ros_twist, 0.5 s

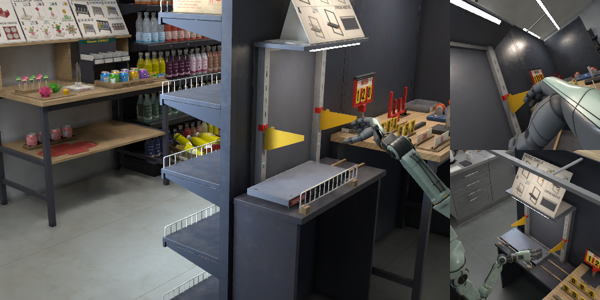R 309 559 207, 28 90 -33, 89 -11 44, 84, tips 20 3 149, 27 107 150, 5 106 150, -16 107 146. Base. Camera -1874 183 755, 88 37 -28, 39 -92 1

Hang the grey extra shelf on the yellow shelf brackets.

twist: {linear: {x: -0.122, y: 0.037, z: -0.029}, angular: {x: -0.58, y: -0.24, z: 0.30}}
gripper: {position: 0.115}
thumb: {thumb_x: 0.000, thumb_y: -0.023, thumb_z: -0.002}
index: {index_x: 0.000, index_y: 0.030, index_z: -0.002}
middle: {middle_x: 0.000, middle_y: 0.032, middle_z: 0.000}
ring: {ring_x: 0.000, ring_y: 0.030, ring_z: 0.000}
cmd_vel: {linear: {x: 0.000, y: 0.000}, angular: {z: 0.000}}
